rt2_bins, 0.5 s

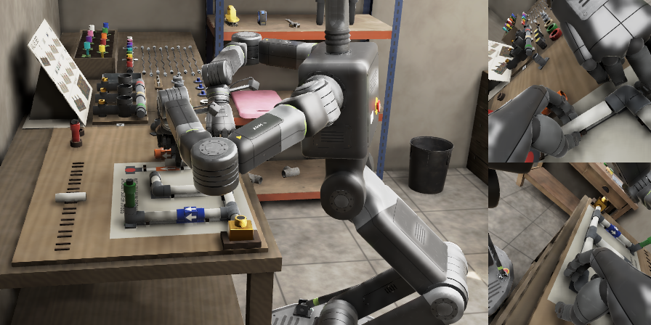R 298 96 897, 0 0 -100, -43 90 0, 42, tips 15 18 124, 24 75 125, 6 76 125, -10 40 66, -21 39 60. L 406 177 894, 0 0 -100, -44 90 0, 16, tips 15 -31 124, 23 -61 125, 6 -62 125, -10 -43 56, -22 -42 51. Base. Camera -215 1700 1571, 26 -89 -38, -96 -29 2

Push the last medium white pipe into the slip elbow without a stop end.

0 131 129 128 128 128 128 143 128 128 128 128 128 128 128 128 128 128 128 128 128 128 128 120 124 128 128 128 132 254 129 129 128 128 126 128 128 127 129 128 128 128 128 128 128 128 128 128
